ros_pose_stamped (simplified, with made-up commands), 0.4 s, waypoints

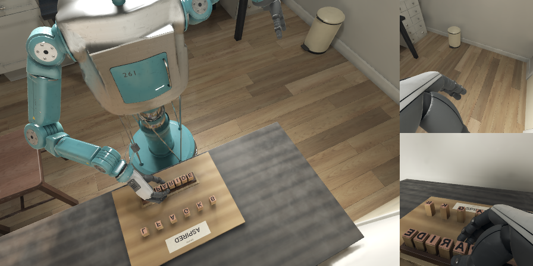R 487 -75 856, 1 64 -77, 100 -4 -2, 21, tips 16 28 124, 24 64 126, 7 65 125. L 276 447 1194, 64 17 -75, 64 -66 40, 96, tips 15 12 123, 21 -106 124, 4 -106 125. Base. Camera 780 -60 1675, -47 21 -86, 41 91 0
right_pose: {position: {x: 0.4872, y: -0.0749, z: 0.8562}, orientation: {x: -0.679, y: -0.651, z: -0.237, w: 0.243}}
right_gripper: {position: 0.0208}
right_thumb: {thumb_x: 0.0155, thumb_y: 0.0284, thumb_z: 0.1245}
right_index: {index_x: 0.0236, index_y: 0.0638, index_z: 0.1257}
right_middle: {middle_x: 0.0068, middle_y: 0.0646, middle_z: 0.1254}
left_pose: {position: {x: 0.2755, y: 0.4473, z: 1.1943}, orientation: {x: 0.841, y: 0.408, z: 0.349, w: 0.067}}
left_gripper: {position: 0.0960}
left_thumb: {thumb_x: 0.0151, thumb_y: 0.0119, thumb_z: 0.1231}
left_index: {index_x: 0.0212, index_y: -0.1056, index_z: 0.1243}
left_middle: {middle_x: 0.0040, middle_y: -0.1062, middle_z: 0.1253}
base: {forward: 0.0000, left: 0.0000, turn_left: 0.000}

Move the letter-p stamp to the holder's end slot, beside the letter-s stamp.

right_pose: {position: {x: 0.4875, y: -0.0803, z: 0.8803}, orientation: {x: -0.679, y: -0.651, z: -0.238, w: 0.243}}
right_gripper: {position: 0.0319}
right_thumb: {thumb_x: 0.0156, thumb_y: 0.0231, thumb_z: 0.1245}
right_index: {index_x: 0.0236, index_y: 0.0700, index_z: 0.1258}
right_middle: {middle_x: 0.0067, middle_y: 0.0698, middle_z: 0.1254}
